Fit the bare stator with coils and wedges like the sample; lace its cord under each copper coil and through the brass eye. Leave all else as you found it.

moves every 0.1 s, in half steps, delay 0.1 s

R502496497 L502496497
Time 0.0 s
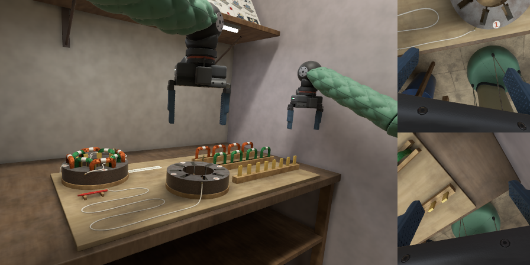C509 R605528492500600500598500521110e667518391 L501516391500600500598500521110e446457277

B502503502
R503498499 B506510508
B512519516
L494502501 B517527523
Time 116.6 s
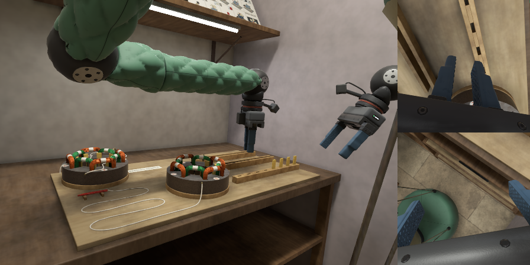C509 R591532410446584505510500599110e703526321 L545543447500600500516500401022e449483366

L566500527500464500500
L564502526500464500500e564520534
L563508525501464498500
L553514521503468499500
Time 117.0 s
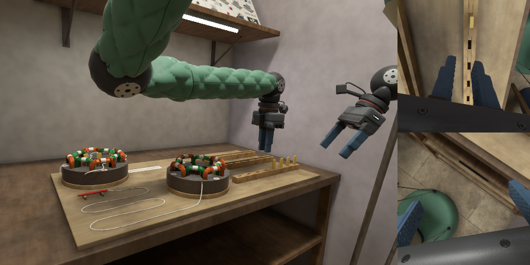C509 R591532410446584505510500599110e703526321 L560544454500600500543500410022e464488373

L540516515502474501500
L522508507500486500500
hold
hold
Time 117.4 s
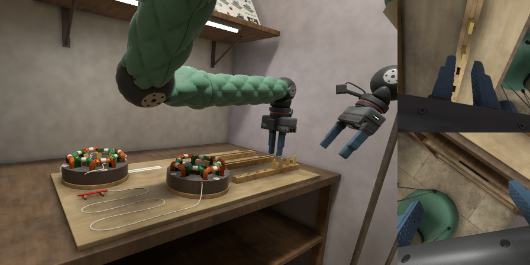C509 R591532410446584505510500600110e703527321 L569547458500600500559500419022e473492376

L499496497
L499498497
L499510497
L499522497
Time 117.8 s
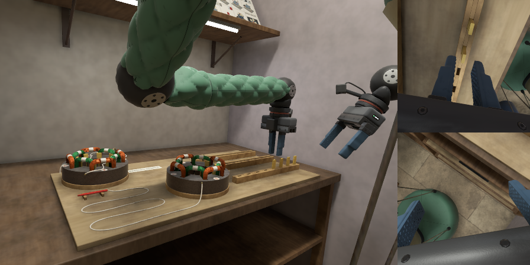C509 R591532410446584505510500599110e703527321 L569547458500600500559500419022e473492376

L499524497
L499520497
L499512497
hold
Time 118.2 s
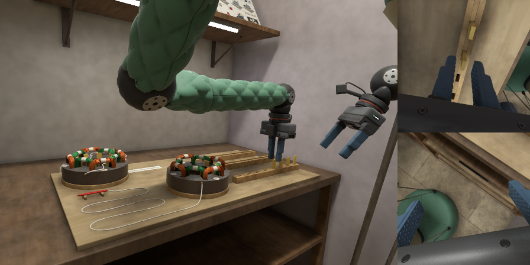C509 R591532410446584505510500599110e703527321 L569553458500600500559500419022e474494375

hold
L499498497500500500478
hold
hold
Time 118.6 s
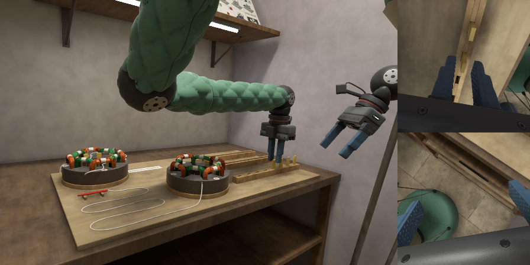C509 R591532410446584505510500599110e703527321 L569554458500600500559500419021e474494375

hold
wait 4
L497496498
hold
hold
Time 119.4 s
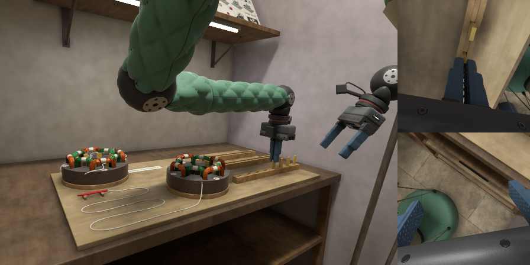C509 R591532410446584505510500599110e703527321 L569554458500600500559500419004e474494375

hold
L499478497
L498456496
L498434496
L495422497500504500500
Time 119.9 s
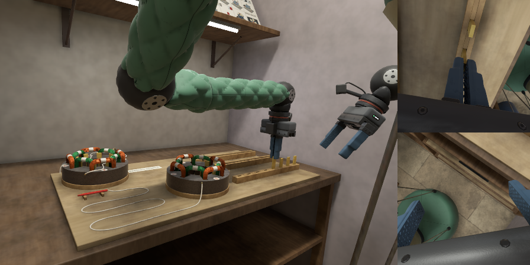C509 R591532410446584505510500599110e703526321 L569549458500600500559500419004e473493375

L480420491500508500500e473464515
L459428482500512500500
L431454473500514500500
L408480465500514500500
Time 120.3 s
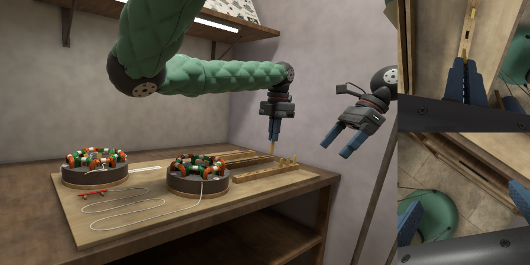C509 R591532410446584505510501600110e703527321 L565533456500600500555500416004e467486377

L400494462500514500500
L399496461500516500500
L403498461500516500500
L402498463500516500500
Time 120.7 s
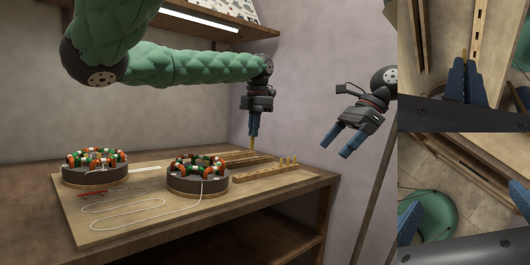C509 R590532410446584505510500599110e703527321 L547531450500600501546501411004e449483366

L402498463500514500500
L403498461500514500500
L401498460499516502500
L400498462499514502500e438464439
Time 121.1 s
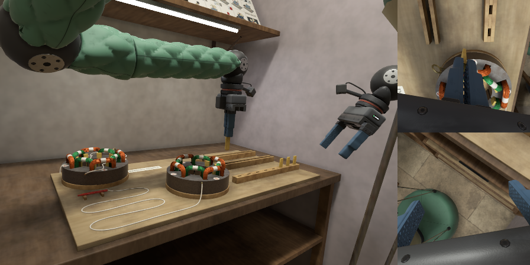C509 R591532410446584505510500599110e703526321 L523531441500600501534501406004e433478351

L413500468498512499500
L425500471498510499500
L451508479
L470516487
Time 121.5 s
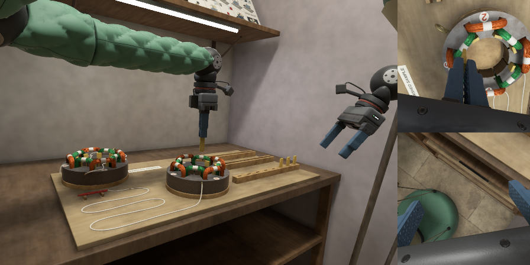C509 R590532410446584505510500599110e703526321 L503531434501600500525500403004e421471338

L488512492
hold
hold
hold
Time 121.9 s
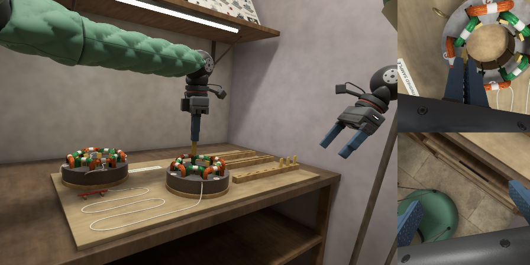C509 R590532410446584505510500599110e703526321 L499534432500600500524500403004e420471335

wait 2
L503498499
hold
L503498499
hold
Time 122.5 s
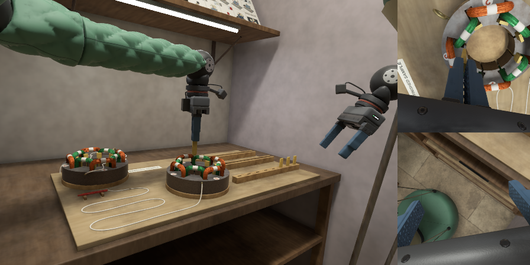C509 R590532410446584505510500600110e703526321 L499534432500600500524500403004e420471335

hold
hold
L501502498
L503510499502502501500
L503518499
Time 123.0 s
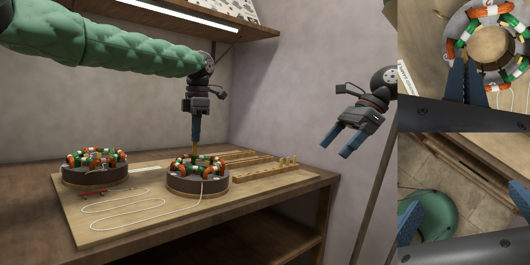C509 R590532410446584505510500599110e703526321 L500535432500600500524500403004e420471335

L501522498
L501520498
L500518500
L501516498
